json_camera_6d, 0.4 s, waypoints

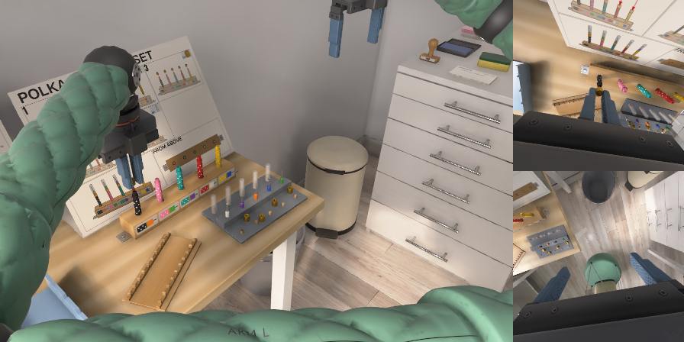R 197 -257 884, 0 81 59, 76 -38 53, 110. L -230 15 818, 0 81 59, 67 -44 60, 12. Camera 620, 1 -81 -59
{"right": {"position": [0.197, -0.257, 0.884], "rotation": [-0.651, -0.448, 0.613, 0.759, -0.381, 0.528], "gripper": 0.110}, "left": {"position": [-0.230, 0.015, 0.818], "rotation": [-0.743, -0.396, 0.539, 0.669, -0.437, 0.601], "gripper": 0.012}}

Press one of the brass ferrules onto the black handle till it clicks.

{"right": {"position": [0.197, -0.257, 0.884], "rotation": [-0.651, -0.449, 0.612, 0.759, -0.380, 0.528], "gripper": 0.110}, "left": {"position": [-0.230, 0.021, 0.823], "rotation": [-0.743, -0.396, 0.539, 0.669, -0.437, 0.601], "gripper": 0.000}}
